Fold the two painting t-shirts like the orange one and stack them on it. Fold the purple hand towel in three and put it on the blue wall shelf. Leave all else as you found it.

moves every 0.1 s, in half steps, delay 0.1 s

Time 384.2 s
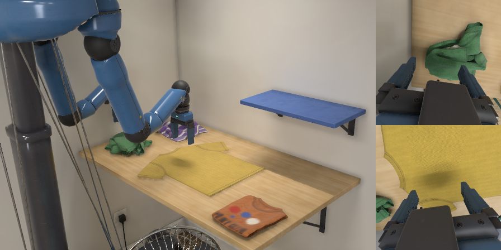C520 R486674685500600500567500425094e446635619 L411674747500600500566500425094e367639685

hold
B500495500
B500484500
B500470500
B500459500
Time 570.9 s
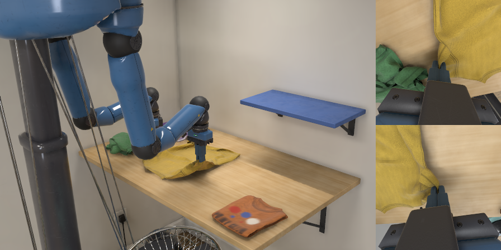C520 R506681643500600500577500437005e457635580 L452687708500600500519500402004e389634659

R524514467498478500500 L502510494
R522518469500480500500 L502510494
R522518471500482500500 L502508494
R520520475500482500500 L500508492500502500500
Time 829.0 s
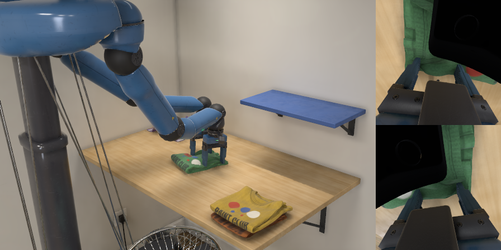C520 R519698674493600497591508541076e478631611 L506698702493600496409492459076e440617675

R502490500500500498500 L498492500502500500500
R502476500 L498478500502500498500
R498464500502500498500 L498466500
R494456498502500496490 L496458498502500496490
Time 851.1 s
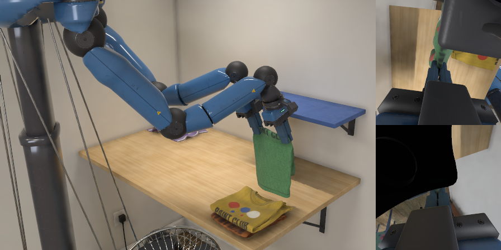C520 R575635578534594504572472564007e482608558 L556635601534594504428529437008e465605628

R496522500498494498500 L492520498498494500500
R494522498496494498500 L490522495498494500500
R492524496496494500500 L487522491498494500500
R492524494498494500500 L485522489498494500500
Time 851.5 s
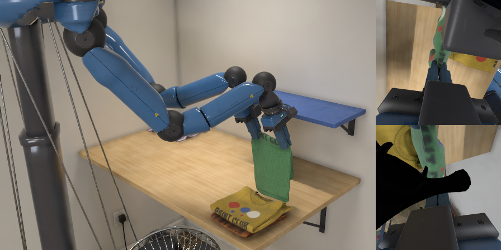C520 R574640578534594504569473567007e480610558 L554640600534594504431528433008e463606628

R487520487500496500500 L483520487
R479520483500500502500 L479520483500498502500
R473520478502500502500 L475520478
R472520474502500502500 L471520476502500502500
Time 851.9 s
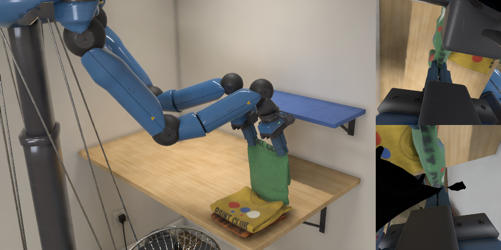C520 R570645574533594505568473568007e476613556 L549645596533594504432527432008e460609627

R472522474 L471520476
R471524476502500500500 L471524476502500502500
R471524476 L473524478502500500500
R472526474502500500500 L473524476504502500500
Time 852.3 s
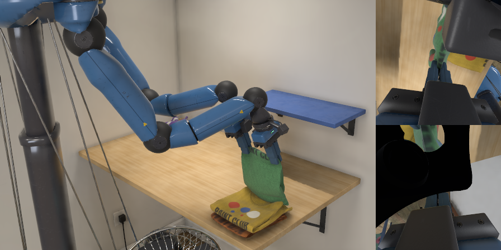C520 R564650568532594506568472568007e469617552 L543650591532595506432527432008e456611625

R473528476502500500500 L471528476
R473528476504502502500 L471530476502500500500
R473528476 L473530478502500500500
R473532478502500502500 L473532478502502502500
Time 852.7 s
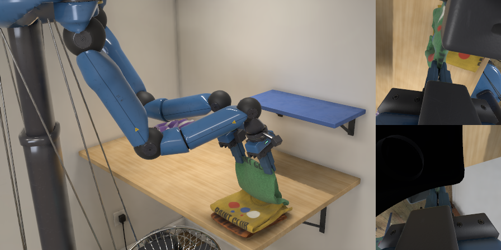C520 R558656563531595508569471566007e462621550 L537656586532594508431529434008e452612624

R475536478502500502500 L475534480504502502500
R477536481502502502500 L477534481504500502500
R475536480502502502500 L477536483502500502500
R477534481502500502500 L477536483502500502500
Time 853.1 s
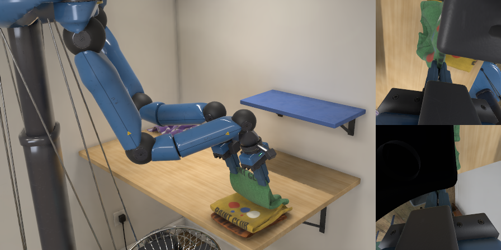C520 R553663559530595509570472565007e458623548 L533663582530595510430529435008e450613623

R479534483502500502500 L479536483502502504500
R481534483502500502500 L481534485
R479536483502502504500 L481534485500502504500
R481532485 L483534485
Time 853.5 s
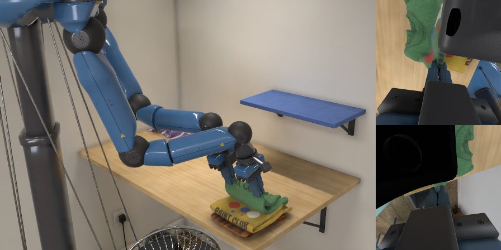C520 R548672555528595511571472564007e452625546 L528672578528596510428528436008e448613621

R485532487500500504500 L485530487502500504500
R485532487500500504500 L487530487
R489528489 L489528489500500502500
R489526491502500502500 L489528491500500504500
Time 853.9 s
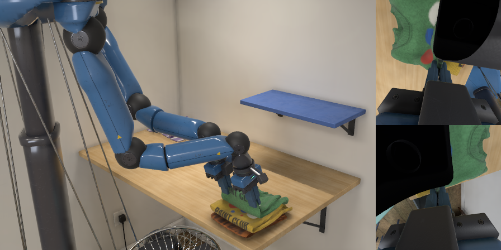C520 R545679552526596511572473564007e450625545 L525679575526596511428527436008e449612619

R490526493502500504500 L490526493
R492524494 L492524496500500502500
R494520494500500502500 L494520496
R494518496 L496516496500500502500
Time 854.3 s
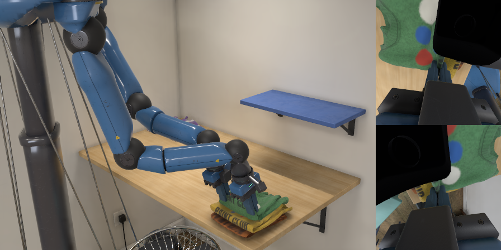C520 R543685550524596512573475564007e449625545 L523685574524596511427526436008e449611617

hold
L498504500
R500500500
hold
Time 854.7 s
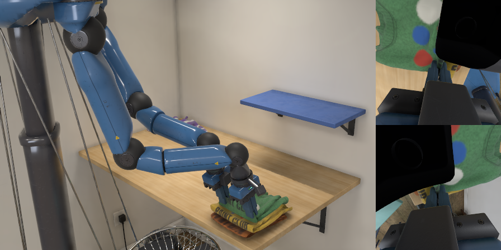C520 R543686550524596512573475564007e449626545 L523686573523597511427525436008e450611617

hold
hold
L500500500
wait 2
R498500498498500502506 L498500496500500502506
R496500496498500504511 L494500494498500504511
R494500494498500506500 L494500494498500506500
R492498494498500506517 L494500496498500506517
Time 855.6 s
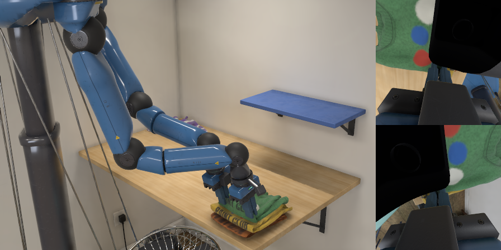C520 R542686550522597511573476564007e449625545 L522686573522597511427524436008e450610616

R494498496498500504500 L494498496498500504500
R494498496498500504505 L494498496498500504505
R492498494498500506500 L492498494498500504500
R492498494498500506506 L492498494498500504506
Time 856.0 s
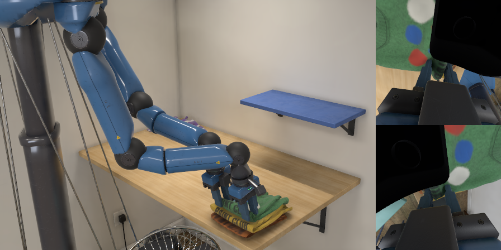C520 R541686549519598509574480564030e450625545 L521686572518598509426520436030e451610616

R494500496498500504500 L494498494498500506500
R494500496498500504505 L494498494498500506505
R494498494498500506500 L494498496498500504500
R494498494498500506506 L492500496498500504505
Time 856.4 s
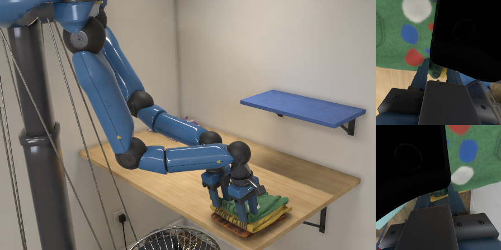C520 R539686547514599507575484564041e451625545 L520686570514599507425516436041e451609616

R494498496498500504500 L492500496498500506500
R492498496498500504500 L494496496498500504500
R494490496 L496490496
R498480498500500498500 L496482498
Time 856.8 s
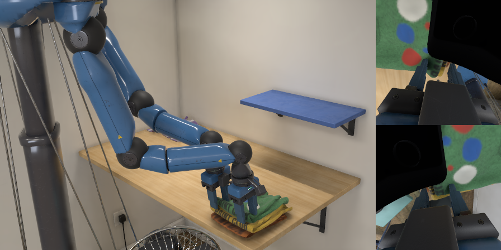C520 R538685546511599506575488565047e452625545 L518685569512599506425513435046e452609616

R498472500502500496500 L496472498502500496500
R496466500502500496500 L496464498
R496460498502500494500 L498460498502500494500
R496460496502500494500 L498460498502500494500
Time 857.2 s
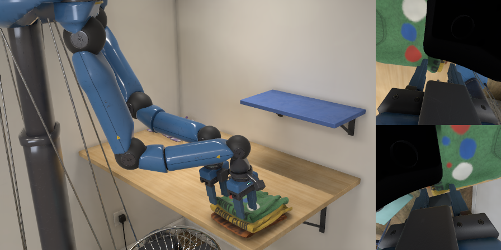C520 R538678546514599507575485564047e449626544 L518678568514599507425515436046e449611616

R496462498502500496500 L496462498502500496500
R498464498502500496500 L498464498502500496500
R498470498502500496500 L498470500502500496500
R498476500 L498476500502500496500
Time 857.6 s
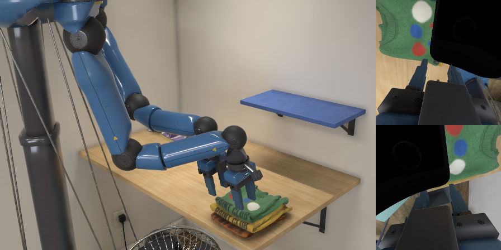C520 R537670545518598509574481564047e448626544 L517670568518598508426519436046e447612617

R500486500
L500496500
R500500500
L500500500
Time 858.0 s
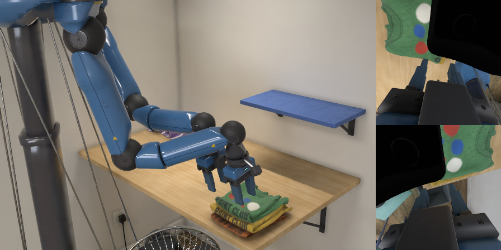C520 R537668545518598509574480564047e448626544 L517668568519598509426520436046e447612617

B500500501
B500500507
B500500520
B500500534
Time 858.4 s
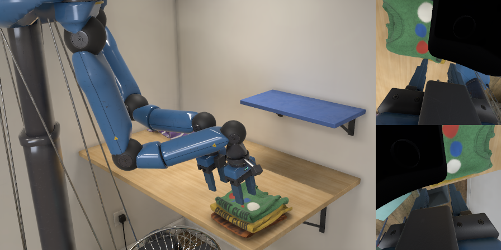C520 R538668549518598510572480566047e449626546 L518668571519598510428520434046e446612618

B500500546
B500500556
B500500565
B500500570
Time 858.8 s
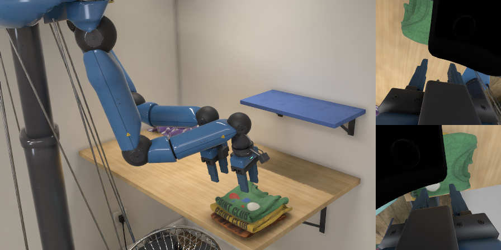C520 R544668573516598512560480577047e457626555 L520668592517598513440520423046e442612626

B500500573
B500500572
B500500569
B500500563
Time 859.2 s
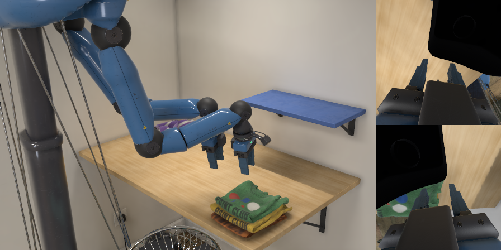C520 R545668605513598516542480589047e464626569 L518668619514598516458520412046e434612635

B500500554
B500500543
B500500530
B500500517
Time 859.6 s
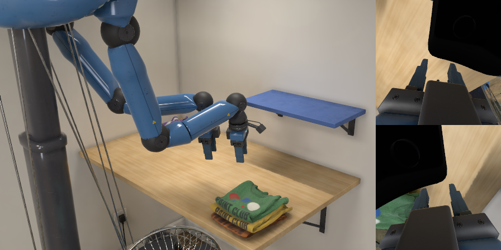C520 R543668625511598517530480593047e467626578 L514668635511598517470520407046e429612639

hold
hold
hold
hold
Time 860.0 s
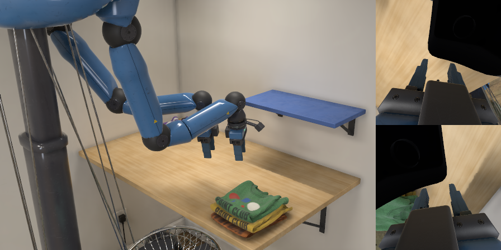C520 R542668627511598517529480594047e467626579 L513668636511598518471520406046e428612640

hold
R496498504 L493500518500496500500
R490496507500498500500 L488500537498490500500
R487494511500496500500 L485500551498486500500
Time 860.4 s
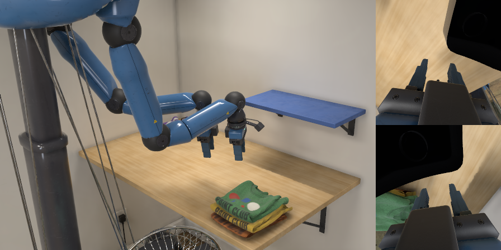C520 R541668627511598517528480594047e467626579 L512668640510598518474520405046e427613641

R485494515498496502500 L484500559498484500500
R483494515498496502500 L480502567498482500500
R481494517500496500497 L478502573498482500500
R479492519500494500500 L475500579498480500500
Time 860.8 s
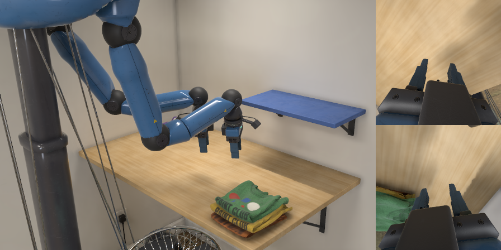C520 R538666631510598517525481595047e466626579 L508669654508598517487518402046e423616647

R479492519498494502500 L473500585498478500497
R479492521498494502500 L473500589498476500500
R477492521500494502500 L472502592498476500500
R475490523500494502500 L472502596498474500500
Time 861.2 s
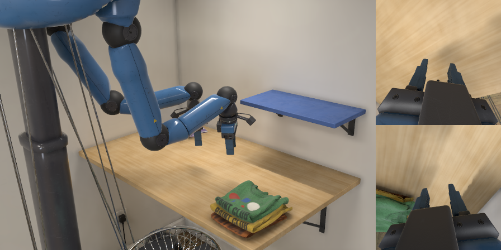C520 R533665635508598516521482596044e465626580 L502669673506599516504516401046e419618654

R475490523498494502500 L470502598498474500500
R475490523498494502500 L470502600498474500500
R477490523500494502497 L470502600498474500500
R477490523500494500500 L470500600498474500500
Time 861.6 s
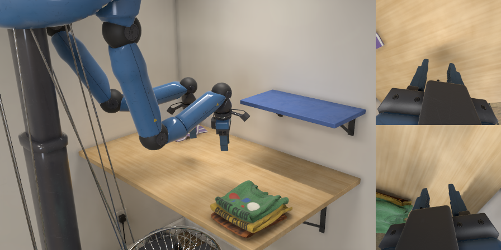C520 R527663640506599516517484597044e465626582 L495669696503599515524513404043e418618662

R475492523498494500500 L470500598498474502500
R475492521498494502500 L472500596498474500497
R477490521500494502500 L472500594498474500500
R479492521500494502500 L472500591498476500500
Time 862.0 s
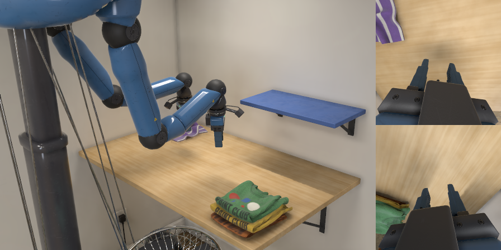C520 R523661644505599515513485598041e464626583 L489670714500599513541511409043e418616669

R479492521498494502500 L475500585498478500496
R479492519498494502500 L475500581498478500500
R481492517500496502497 L477500575498480500500
R483494513500496502497 L480500567498482500500
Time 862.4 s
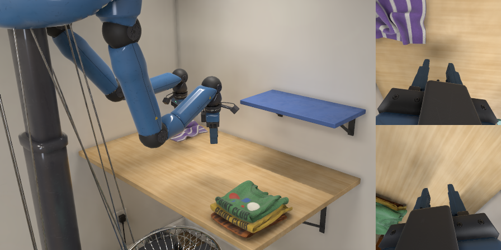C520 R518659649503599514509486599041e464626585 L483670735498599510557509418039e420611681

R485494513500496500497 L482500559498484500500
R487496511500496500500 L485500551500486500500
R489496509 L487500541500490500500
L493498524500494500500
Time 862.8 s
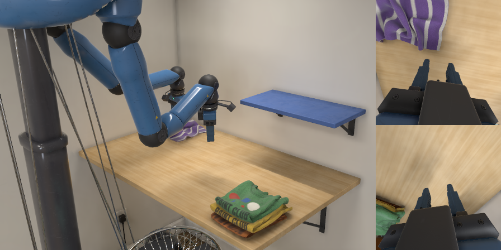C520 R515658652502599514506486599038e464625586 L480670747497600508565508425039e422606689

R498498500
hold
hold
R500500500
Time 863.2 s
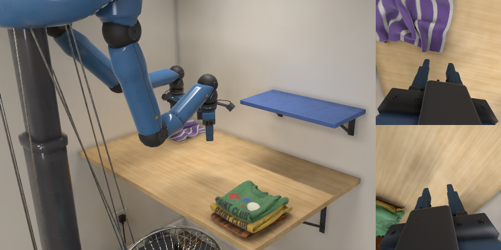C520 R514658652502599514506486599038e464625586 L479670748497600509566508426039e422606689

hold
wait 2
R500508500e500510500 L500508500e500510500
R500524500e500526500 L500524498e500526500
R500540500e500538500 L500540500e500538500
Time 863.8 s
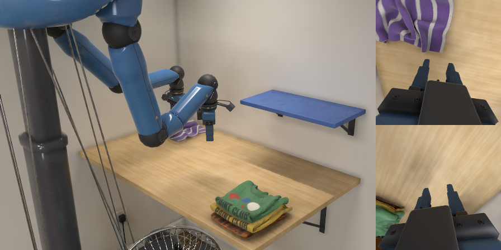C520 R514660652502599514506486599038e464628586 L479672748497600509566508425039e422608689

R500550500e498542498 L500550500e500542500
R500550500e498542498 L500550500e500540500
R500542498e500540500 L500542500e500540500
R498540498e500540500 L500538500e500540500
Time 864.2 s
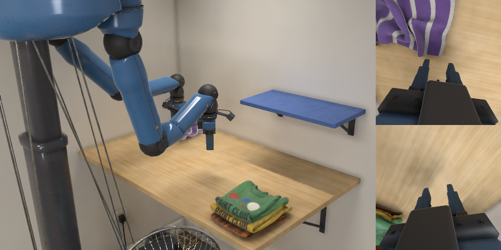C520 R515669652502599514506486599038e463635586 L479681747497600509566508425039e422615689

R498538500e500540500 L498536500e500540500
R500528500e502538504 L498528500e498542500
Re504524504 L500514500e498526500
hold
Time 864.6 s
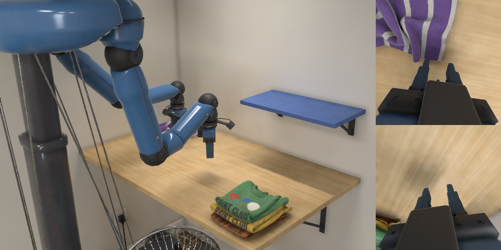C520 R514677652502599514506486599038e464644586 L479689748497600509566508425039e422624689

hold
L498500498
hold
hold
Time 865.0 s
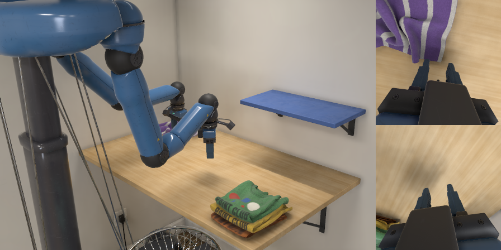C520 R515677652502599514506486599038e464645586 L479689748497600509566508425039e421625689

L500508504
L500516508498500500500
L499520512
L497526512498500502500
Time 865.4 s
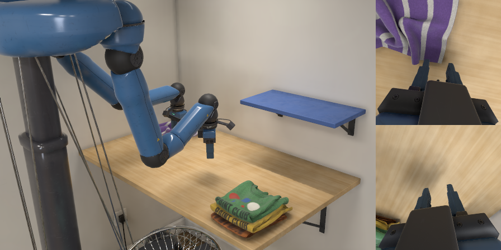C520 R515677652502599514506486599038e464645586 L479692749497600508566508425039e422623691

L498528508
L500528506498500500500
L500524504
L500520502
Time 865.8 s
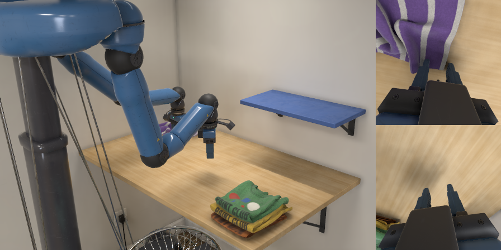C520 R515677652502599514506486599038e464645586 L479698751496600506566507425039e425620694

hold
hold
hold
hold
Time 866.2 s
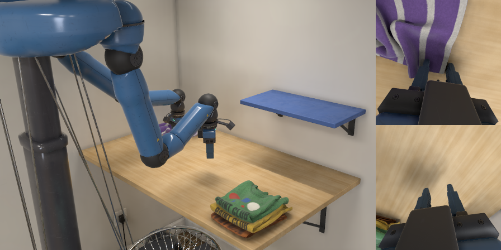C520 R514677652502599514506486599038e464645586 L479700751496600506566507425039e425619694

L500504500500500500490
L500504500500500500490
L500506500500500500490
hold
L500504500500500500495
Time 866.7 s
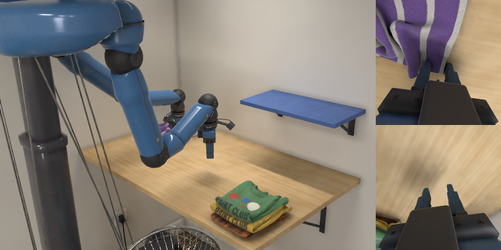C520 R514677652502599514506486599038e464645586 L479700751496600507566508425029e425619694

hold
hold
hold
hold
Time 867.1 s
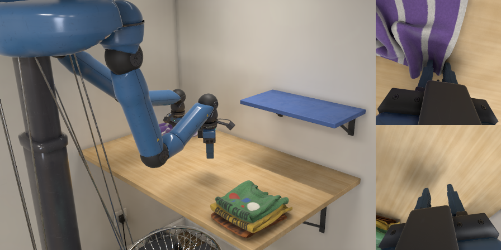C520 R514677652502599514506486599038e464645586 L479700751496600507566508425024e425619694

L498506498498500498493
hold
hold
hold
L500506498500500500494
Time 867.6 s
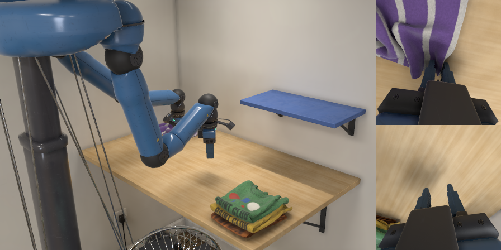C520 R514677652502599514506486599038e464645586 L479700751497600507566507425017e425619694

hold
L500506496498500500495
hold
hold
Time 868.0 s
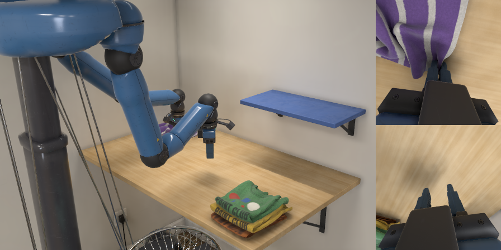C520 R514677652502599514506486599038e464645586 L479699751497600507566508425008e425619694

hold
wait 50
L496498492
L493488484
L491488479500502500500
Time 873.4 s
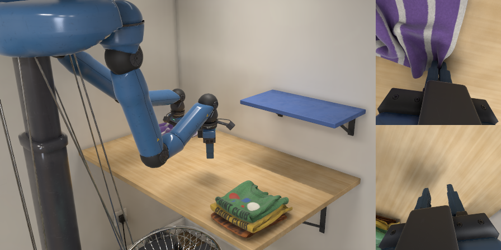C520 R515677652502599514506486599038e464645586 L479699750497600507566507425006e423622692

L489488477
L484492471500504500500
L480494467500506502500
L478496463500506502500
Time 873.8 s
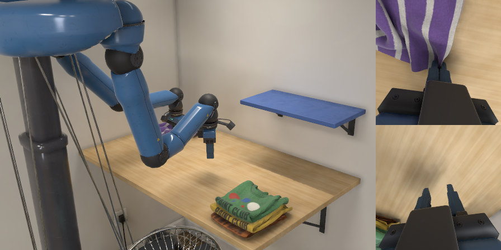C520 R515677652502599514506486599038e464645586 L476697744497600507564507424006e418629686

L478498459500506500500
L475500454502506500500
L471498450502508502500
L467498446500508502500
